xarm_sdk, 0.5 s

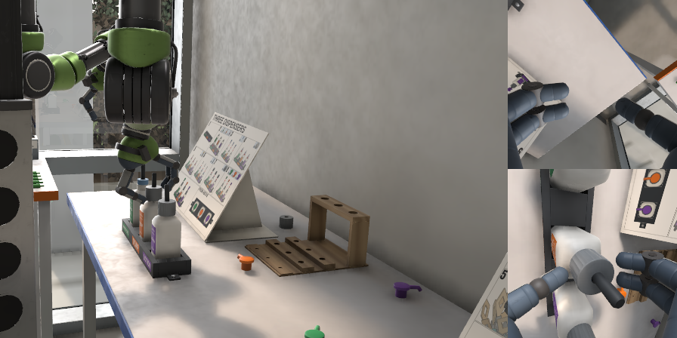R 271 -3 128, 40 -6 -92, 90 -15 40, 47, tips 0 -33 130, 12 31 130, -12 31 130. L 367 385 242, 0 0 -100, -34 94 0, 45, tips 0 32 130, 12 -31 131, -12 -31 131. Base. Camera -479 -1051 464, 69 69 -20, 71 -70 5
right.set_servo_cartesian([270.7, -2.9, 128.1, 156.4, -0.5, 80.7])
right.set_gripper_position(314)
right.move_thumb(0.0, -32.7, 129.6)
right.move_index(11.5, 30.8, 130.1)
right.move_middle(-11.5, 31.1, 130.5)
left.set_servo_cartesian([367.1, 385.4, 242.4, -179.9, -0.2, -160.1])
left.set_gripper_position(306)
left.move_thumb(0.0, 31.7, 129.5)
left.move_index(11.5, -30.8, 130.8)
left.move_middle(-11.5, -30.8, 130.8)
base.move(0.0, 0.0, 0.0)

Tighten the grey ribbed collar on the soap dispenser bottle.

right.set_servo_cartesian([268.3, 0.8, 127.9, 156.7, -0.4, 151.2])
right.move_thumb(0.0, -32.6, 129.7)
right.move_index(11.5, 30.8, 131.1)
right.move_middle(-11.5, 30.9, 130.5)
left.set_servo_cartesian([367.2, 385.5, 242.3, -179.8, -0.2, -160.1])
left.set_gripper_position(305)
left.move_thumb(0.0, 31.9, 129.1)
left.move_index(11.5, -30.8, 130.1)
left.move_middle(-11.5, -30.8, 130.1)
base.move(0.0, -0.1, 0.0)
